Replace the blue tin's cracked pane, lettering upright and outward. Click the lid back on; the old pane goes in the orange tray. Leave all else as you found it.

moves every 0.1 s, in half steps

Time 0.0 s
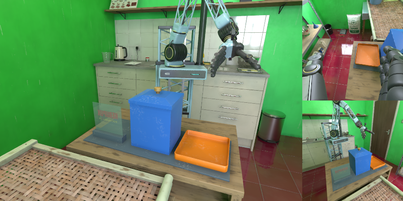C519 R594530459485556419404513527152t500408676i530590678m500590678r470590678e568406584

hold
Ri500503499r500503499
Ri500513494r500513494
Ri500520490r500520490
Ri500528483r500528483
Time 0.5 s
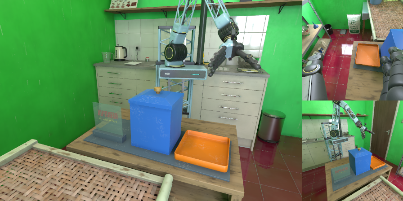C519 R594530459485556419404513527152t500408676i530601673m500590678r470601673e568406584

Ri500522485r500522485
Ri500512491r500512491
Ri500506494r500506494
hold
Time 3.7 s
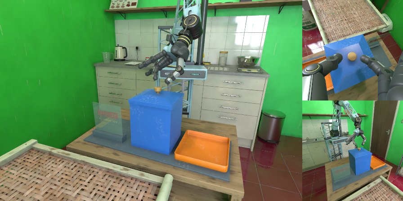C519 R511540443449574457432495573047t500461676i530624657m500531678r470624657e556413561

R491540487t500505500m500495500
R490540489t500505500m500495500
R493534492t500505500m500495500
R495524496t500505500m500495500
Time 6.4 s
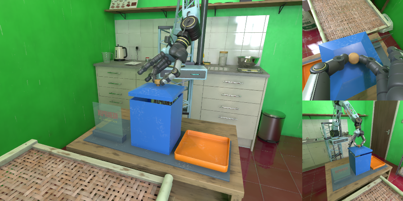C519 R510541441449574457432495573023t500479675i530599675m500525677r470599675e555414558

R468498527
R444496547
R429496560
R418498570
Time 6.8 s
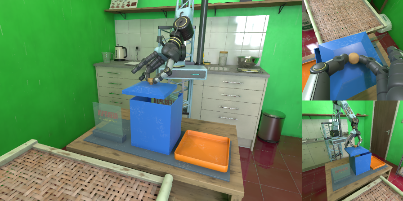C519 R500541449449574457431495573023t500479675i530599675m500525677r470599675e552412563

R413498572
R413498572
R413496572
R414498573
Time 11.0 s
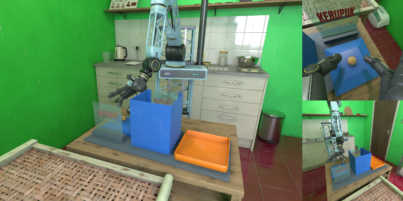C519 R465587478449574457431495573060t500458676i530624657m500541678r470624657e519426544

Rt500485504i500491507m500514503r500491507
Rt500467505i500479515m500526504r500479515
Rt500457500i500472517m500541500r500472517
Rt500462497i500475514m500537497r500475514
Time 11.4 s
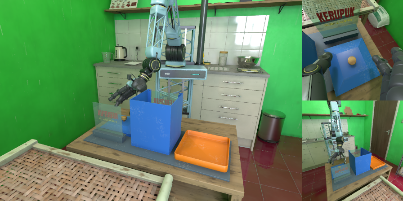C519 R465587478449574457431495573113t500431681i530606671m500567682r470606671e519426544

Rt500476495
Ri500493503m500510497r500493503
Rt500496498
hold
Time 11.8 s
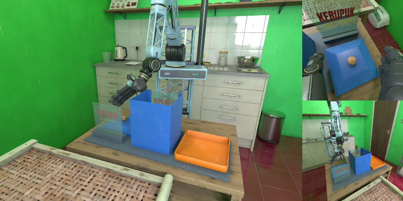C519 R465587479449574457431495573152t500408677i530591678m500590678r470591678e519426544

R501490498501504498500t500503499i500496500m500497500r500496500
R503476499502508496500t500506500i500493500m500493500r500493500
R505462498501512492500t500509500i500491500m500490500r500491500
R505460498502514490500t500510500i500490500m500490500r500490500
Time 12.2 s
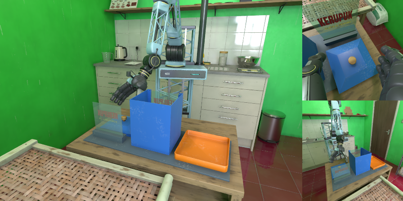C519 R466583478449576460435496576146t500414677i530583678m500583679r470583678e524424546

R503462497504514491500t500509500i500490500m500490500r500490500
R505464498503514493500t500508499i500489499m500490499r500489499
R506460496503514493500t500506499i500489499m500490499r500489499e555484514
R503464497503514493500t500506500i500490500m500490500r500490500e547486512
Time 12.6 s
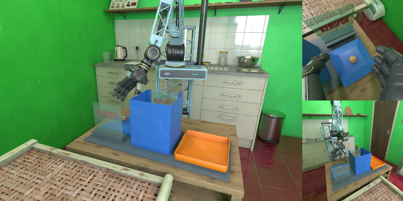C519 R467574478450580467443499582120t500425676i530568678m500568678r470568678e534420549

R503470497503512493500t500507499i500490500m500490500r500490500
R504476495501510494500t500508499i500489500m500489500r500489500
R503476497501510494500t500509499i500488500m500488500r500488500
R503476499502510495500t500509500i500488500m500488500r500488500
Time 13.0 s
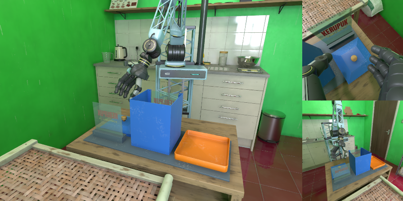C519 R468569477452583471449501586099t500433676i530555678m500555678r470555678e540418552

R503478497502510495500t500510500i500488500m500488500r500488500e483488523
R505478498502508495500t500510500i500488500m500488500r500488500
R505478498501508494500t500510500i500489500m500488500r500489500
R505478498501508492500t500510500i500489500m500488500r500489500e460488530
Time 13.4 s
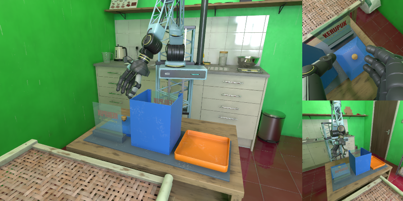C519 R469565477453584474454501589077t500443676i530543678m500543678r470543678e536415557

R505480498503510493500t500510500i500488500m500488500r500488500e456490530
R507482499502510495500t500511500i500488500m500488500r500488500e452494529
R508484497502508495500t500512500i500495500m500495500r500495500e453496527
R508480497501508494500t500512500i500496500m500495500r500496500e450496528
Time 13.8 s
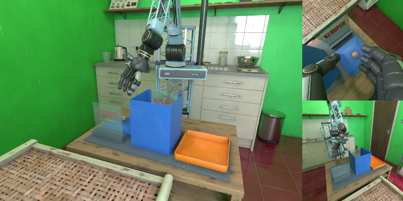C519 R470561477455587479460501592052t500454676i530530678m500530678r470530678e528414562

R506480496501508494500t500512500i500497500m500497500r500497500e451498526
R506480496501510494500t500512500e454500525
R509480495501510492500t500502500e454502523
R511476494502514490500t500509498i500494499m500494499r500494499e453504523
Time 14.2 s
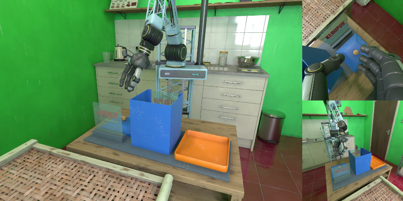C519 R472557476458589483467502594038t500466676i530527678m500527678r470527678e518413568

R517472492503516488500t500502500i500499500m500499500r500499500e454506519
R519472491503518488500t500501500e460506515
R527472488504520486500t500507498i500498499m500498499r500498499e468508508
R538468484506526483500t500502500i500502500m500502500r500502500
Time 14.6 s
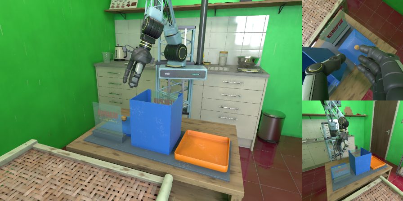C519 R476552474463592489478503598033t500469675i530525678m500525678r470525678e511414571

R549468478505532478500t500503500i500499500m500499500r500499500
R560474474506534476500t500499501i500502501m500503501r500502501
R567484473506536476500t500499501
R572492471508536477500
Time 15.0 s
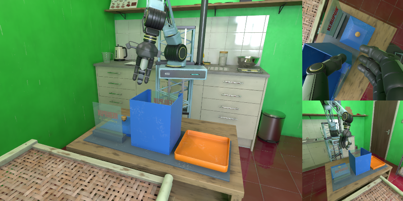C519 R489546469477597501505500600032t500471676i530526678m500527678r470526678e509417567

R578500469508534477500i500501500r500501500
R583508467506534476500
R583512467506534476500
R585514468506534476500
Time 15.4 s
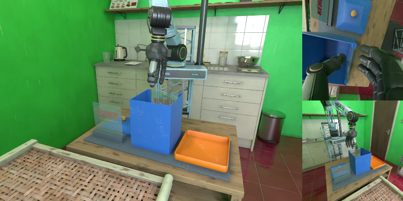C519 R506548463494599509527493596033t500471676i530527678m500527678r470527678e507421559

R575514470505530480500
R558512478505524485500
R535506485502514490500
R516502494501506494500
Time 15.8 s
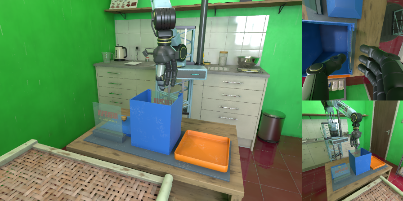C519 R517550459505599512540487591033t500471676i530527678m500527678r470527678e506426552

hold
hold
hold
R498508499t500501500i500499500m500498500r500499500
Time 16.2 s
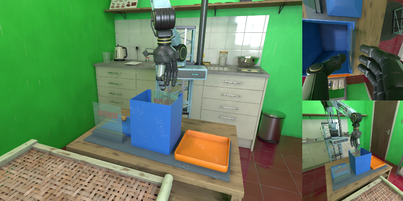C519 R517550459506599512540487591033t500471676i530527678m500527678r470527678e505426552

R496518500t500505500i500495500m500495500r500495500
R493536501m500495500
R493546501t500505500i500495500m500495500r500495500
R497548501t500505500i500495500m500495500r500495500
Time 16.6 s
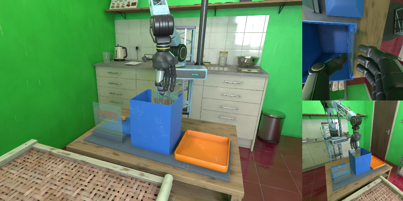C519 R516557459506599512540487591023t500475676i530522678m500522678r470522678e504428550

R500544500t500505500i500495500m500495500r500495500
R500532500t500505500i500495500m500495500r500495500
R498520499t500505500i500495500m500495500r500495500
Rt500505500i500495500m500495500r500495500
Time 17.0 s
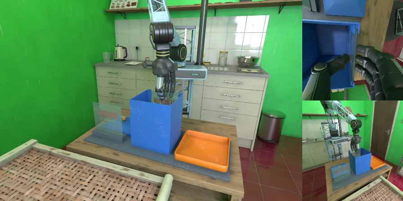C519 R516562459506599512540487591013t500480676i530517678m500517678r470517678e502431547

Rt500505500i500495500m500495500r500495500
R500500500t500505500i500495500m500495500r500495500
Rt500505500i500495500m500494500r500495500
Rt500505500i500495500m500494500r500495500
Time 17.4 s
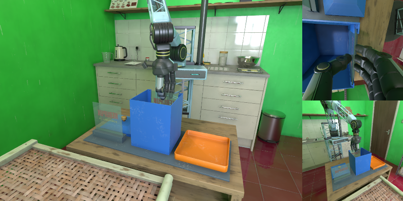C519 R516563459505599512540487591001t500486676i530511679m500511679r470511679e502431547

Rt500505500i500500499m500500499r500500499
Rt500504498i500497498m500496498r500497498
Rt500514493i500491496m500490496r500491496
Rt500522487i500485494m500484493r500485494
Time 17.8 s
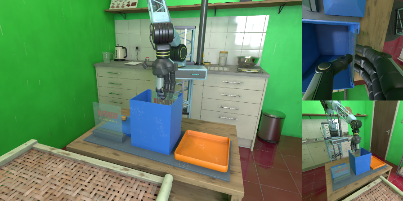C519 R516563459506599512540487591000t500489675i530510678m500510678r470510678e502431547

Rt500525486i500484493m500483493r500484493
hold
Rm500484493
hold
R498494499
R498486499
R500464500
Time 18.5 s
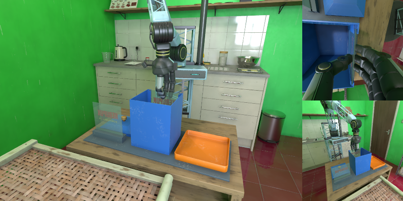C519 R515562459506599512540487591000t500490675i530510678m500509678r470510678e502430548

R500436500
R500410500
R500394500
R501384498
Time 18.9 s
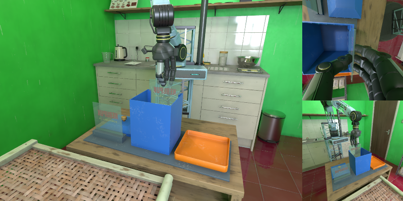C519 R515547459505599512540487591000t500490675i530510678m500510678r470510678e505425554

R500380500
R502382501
R502388501
R503396499
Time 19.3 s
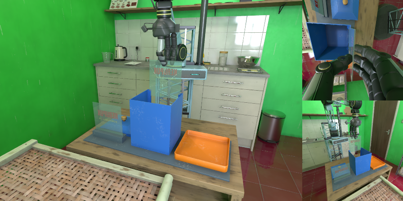C519 R516523459505599511540487591000t500490675i530510678m500510678r470510678e510419561

R503406497
R518422489497500501500
R542442475494500504500
R568466461489500506500
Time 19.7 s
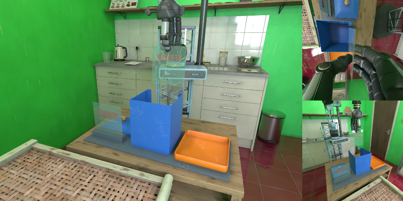C519 R521506456504600509540491591000t500490675i530510678m500509678r470510678e514416564

R585486448483500508500
R596500442481500509500
R599504441479500508500
R600510440479500508500
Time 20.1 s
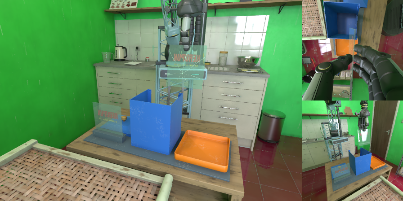C519 R539506444498600496541504591000t500490675i530510678m500509678r470510678e521416560

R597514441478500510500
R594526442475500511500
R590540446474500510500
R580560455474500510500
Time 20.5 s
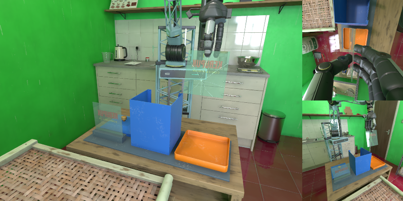C519 R558512432491598481540521589000t500490675i530510678m500509678r470510678e529418554

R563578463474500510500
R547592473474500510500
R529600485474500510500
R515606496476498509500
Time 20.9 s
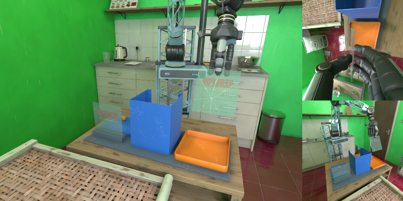C519 R566528427485593467538536585000t500490675i530510678m500509678r470510678e536420549

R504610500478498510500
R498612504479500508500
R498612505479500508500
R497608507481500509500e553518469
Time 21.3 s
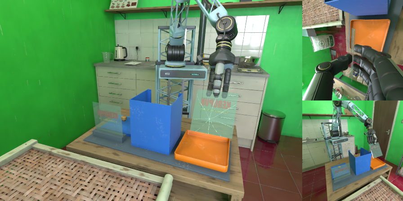C519 R566550427480587454536550579000t500490675i530510678m500510678r470510678e544422545

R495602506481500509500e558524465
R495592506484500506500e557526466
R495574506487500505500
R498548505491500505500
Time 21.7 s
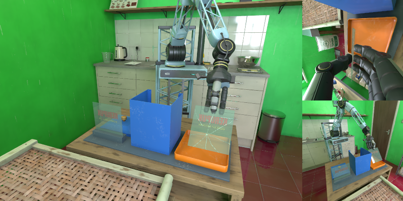C519 R566569427476580445533560573000t500490675i530510678m500510678r470510678e555427538

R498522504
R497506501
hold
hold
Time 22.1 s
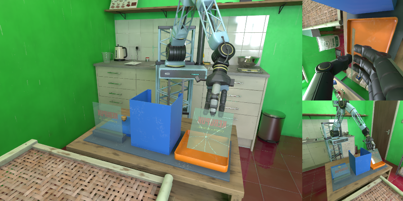C519 R565571427475579444532561572000t500490675i530510678m500510678r470510678e557428537

R491504496
R480510491
R471522482
R469530475
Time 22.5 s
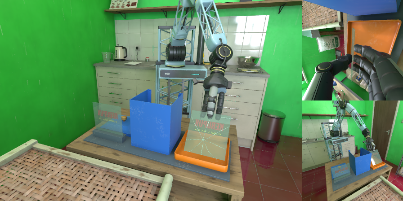C519 R562574425475579444532561572000t500490675i530510678m500510678r470510678e556430535

R478536477
R489536486i500485494m500483492r500485494
R502536505
R510538522
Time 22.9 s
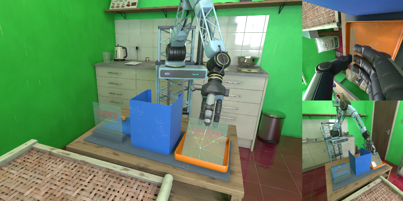C519 R560582423475579444532561572000t500490675i530509678m500509678r470509678e557434529

R514544533
R515546535
R512538527
R507528519
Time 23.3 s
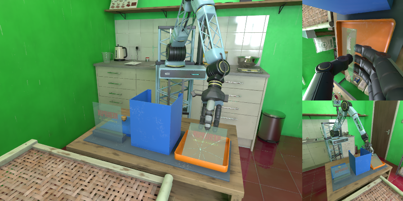C519 R562590429475579443532562572000t500490674i530510678m500510678r470510678e559437527

R504514511
hold
hold
hold
hold
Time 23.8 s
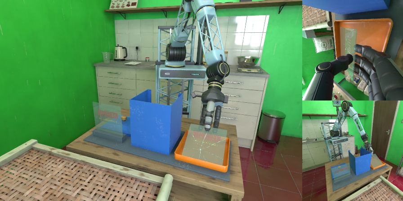C519 R563591430475579443532562572000t500490674i530510678m500510679r470510678e559438526

R500506500t500512494i500492496m500491496r500492496
R498512499t500499500i500499500m500499500r500499500
R498520499i500501500m500501500r500501500
R498526499
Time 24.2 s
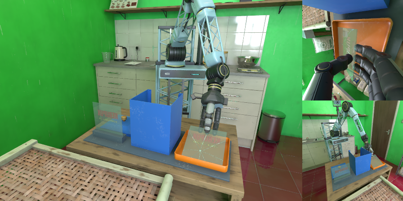C519 R563594430475579444532562572000t500488675i530512679m500512679r470512679e559439525

R499528502503500497500t500499500i500500499m500500499r500500499
R501528503509500495500i500500499m500500499r500500499
R502522505517500492500t500495500i500504499m500504499r500504499e491508491
R505516509522498490500t500489501i500509499m500509499r500508499e472504494
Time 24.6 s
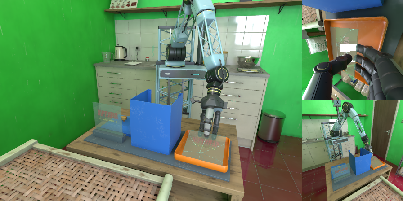C519 R563599431477582448534557575004t500487675i530514679m500514679r470514679e559442522

R506506511525500489500t500483501i500512499m500513499r500512499e442502493
R506498516525500489500t500485501i500514499m500513499r500514499
R509484519520500489500t500492501i500509500m500506500r500511499e443492505
R510474522515498491500t500498500i500502500m500501500r500503500e460484515
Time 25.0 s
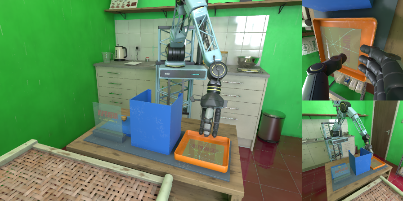C519 R565598434484591463537541583033t500471676i530529678m500527678r470530677e548442522

R511470520509498495500i500498500r500498500e472482518
R504476515505500498500i500497500r500496501
R501488507m500499500
R501494503
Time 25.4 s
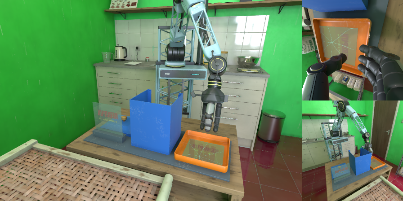C519 R566594437485593466538538585031t500472676i530526678m500526678r470526678e544439525

hold
hold
R500480500497500501500t500499500i500501500m500501500r500501500
R498458499494500504500
R496422498487500505500
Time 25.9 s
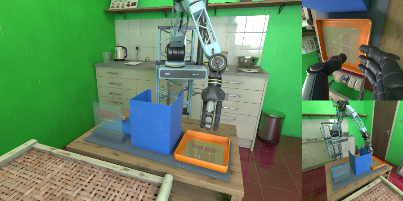C519 R566590437484592464537539584032t500471676i530526678m500526678r470526678e545436527

R492402499483500508500m500501500
R486386498480500511500
R478386499478500510500
R466390498475500511500
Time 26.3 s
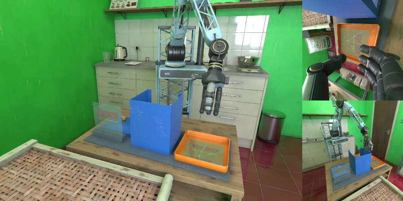C519 R563570436479585452534552578033t500471676i530527678m500527678r470527678e549424542

R453394501475500511500
R437404503480502511500
R423414505483502508500
R407432506
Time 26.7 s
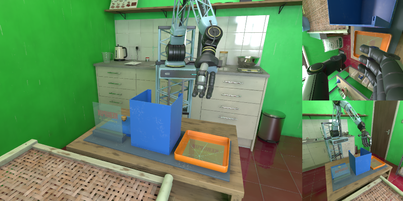C519 R553552436474577441531564570033t500471676i530527678m500527678r470527678e550415557

R398444507
R389462507502500501500
R384476509
R381488510503500499500
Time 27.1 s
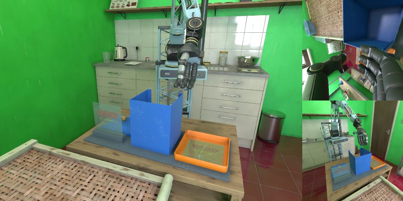C519 R533542438473575440530566569033t500471676i530527678m500527678r470527678e543411565

R381494512
R381498512
R385502512502500501500
R408502509504500500500
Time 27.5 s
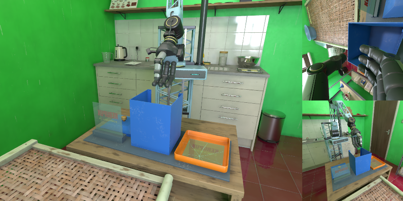C519 R509541440474576441531565570033t500471676i530527678m500527678r470527678e536411567

R434502505506500496500
R452500505506500496500
R454500504506500496500
R454502504508500497500
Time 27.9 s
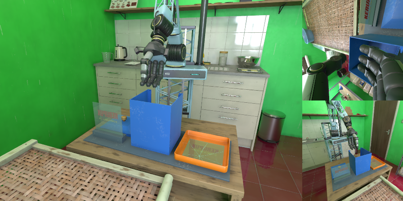C519 R495541442476579444532561573033t500471676i530527678m500527678r470527678e525412568

R457500503511500496500
R460500502513500495500
R462500502514500493500
R462500502514500493500
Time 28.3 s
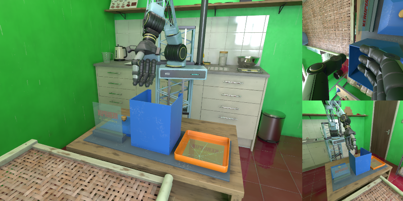C519 R487541442478584451534554577033t500471676i530527678m500527678r470527678e513415569

R462500502513500495500
R446502502519500493500
R424506503527500488500
R404510505534500483500
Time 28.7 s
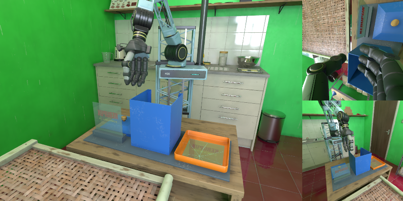C519 R476542443483591463537541584033t500471676i530527678m500527678r470527678e500420568

R402518504537500482500
R415530503539500482500
R426540499538500484500
R437552498538500484500
